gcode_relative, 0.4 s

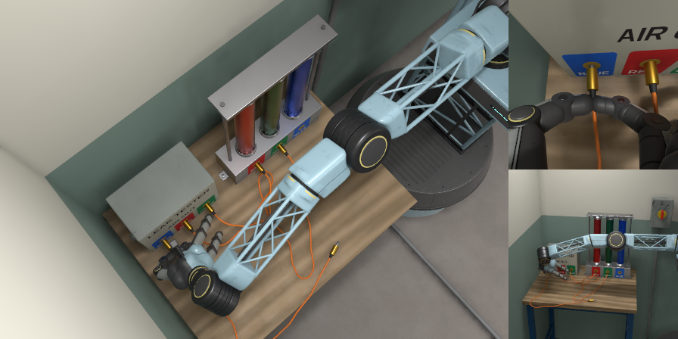R 1030 -160 43, 7 -64 -77, -99 6 -13, 0, tips 0 -12 157, 30 126 155, 0 6 159, -30 127 155. Base. Camera 994 127 1448, -19 -22 -96, -75 66 0

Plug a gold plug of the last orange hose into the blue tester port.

G91 G1 X0.6 Y-5.8 Z2.0 A0.4 B-0.3 C0.0 S0.0
